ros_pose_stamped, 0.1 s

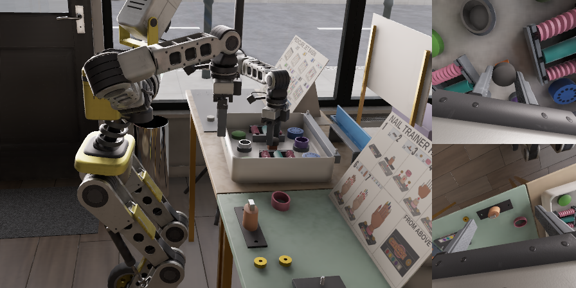R 295 -360 265, 0 0 -100, 0 100 0, 110. L 481 3 63, 0 0 -100, 51 86 0, 41. Base. Camera 260 -1531 740, 2 91 -42, 100 0 4
right_pose: {position: {x: 0.2949, y: -0.3595, z: 0.2655}, orientation: {x: 0.000, y: -1.000, z: 0.001, w: 0.000}}
right_gripper: {position: 0.1100}
left_pose: {position: {x: 0.4808, y: 0.0026, z: 0.0627}, orientation: {x: 0.266, y: 0.964, z: 0.000, w: 0.001}}
left_gripper: {position: 0.0410}
base: {forward: 0.0000, left: 0.0000, turn_left: 0.000}

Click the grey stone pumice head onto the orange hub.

right_pose: {position: {x: 0.2950, y: -0.3595, z: 0.2653}, orientation: {x: 0.000, y: -1.000, z: 0.001, w: 0.000}}
left_pose: {position: {x: 0.4808, y: 0.0025, z: 0.0625}, orientation: {x: 0.266, y: 0.964, z: 0.000, w: 0.001}}
left_gripper: {position: 0.0510}
